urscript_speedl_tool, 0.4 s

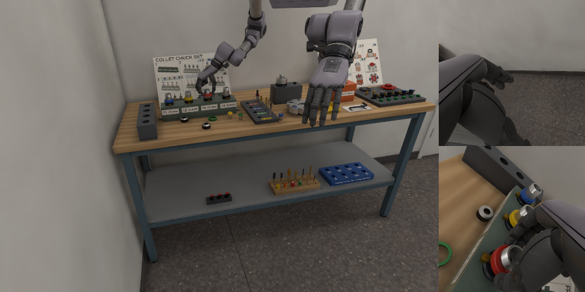R -86 418 1301, -1 100 4, -98 0 -19, 38, tips 15 16 125, 22 69 125, 5 70 125, -12 43 56, -28 40 51. L 242 272 636, 0 100 0, 57 0 82, 96, tips 15 12 123, 26 -105 124, 5 -106 125, -16 -106 122, -40 -102 103. Base. Camera 1357, -2 49 87, 100 5 0

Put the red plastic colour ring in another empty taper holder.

speedl(in_tool([0.000, 0.000, 0.020, 0.00, 0.00, 0.00]), a=5) # right
rq_move(192) # right
set_thumb([-0.003, 0.003, 0.000]) # right
set_index([0.002, 0.000, 0.000]) # right
set_middle([0.000, 0.000, 0.000]) # right
set_ring([0.000, 0.000, 0.000]) # right
set_little([0.000, 0.000, 0.000]) # right
speedl(in_tool([0.000, 0.000, 0.000, 0.00, 0.00, 0.00]), a=5) # left
rq_move(0) # left
set_thumb([0.000, 0.000, 0.000]) # left
set_index([0.000, 0.000, 0.000]) # left
set_middle([0.000, 0.000, 0.000]) # left
set_ring([0.000, 0.000, 0.000]) # left
set_little([0.000, 0.000, 0.000]) # left
set_base([0.000, 0.000, 0.000])
